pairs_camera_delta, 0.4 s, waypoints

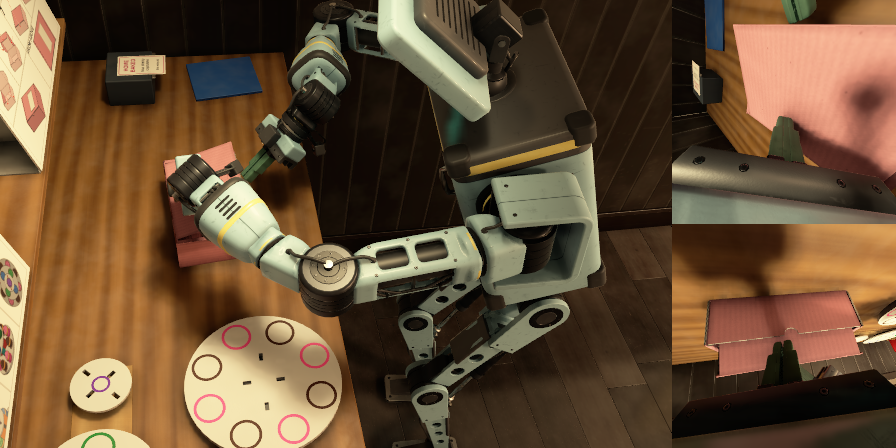R -181 -104 1539, -69 68 24, 48 68 -55, 2. L -297 -71 1496, -23 2 97, 14 99 1, 0. Base. Camera 2092, 7 -66 -74

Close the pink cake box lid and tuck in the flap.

R: position x=+8 y=-70 z=+26 rotation rx=-13.1 ry=+6.3 rz=+6.3 grip=+28 | L: position x=+3 y=+14 z=+14 rotation rx=-0.5 ry=+0.3 rz=-0.3 grip=+1 | base forward=+0 left=+0 turn_left=+0.0
